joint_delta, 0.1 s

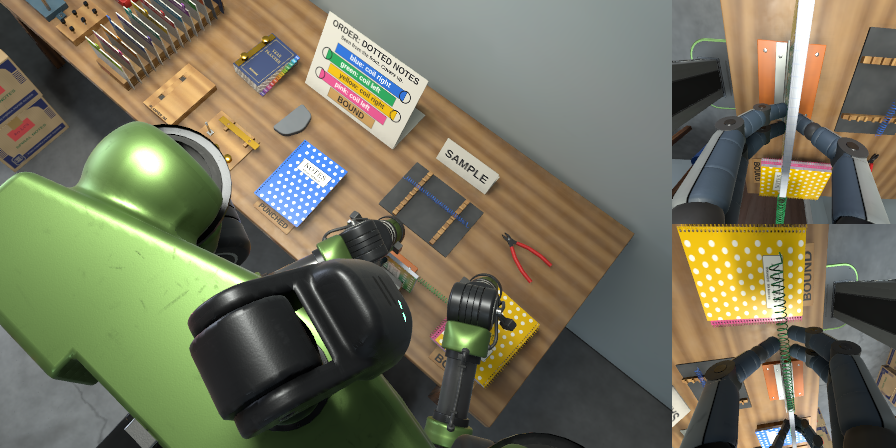R joints -27 -16 116 -17 -71 -151, 375 -101 172, -10 -3 -99, -99 1 10, 8, tips 0 -13 144, 12 12 146, -12 12 146. L joints -24 -22 114 -16 -55 -154, 372 119 139, 0 -1 -100, 100 -4 0, 2, tips 0 16 143, 12 -4 144, -12 -3 145. Torso joints 826. Base. Camera 33 -53 1336, 26 23 -94, 65 -76 -1

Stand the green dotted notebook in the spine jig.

R539573444570378445492t500507497i500493498m500493497 L499500500499501501498t500481491i500513494m500511495 B500500500
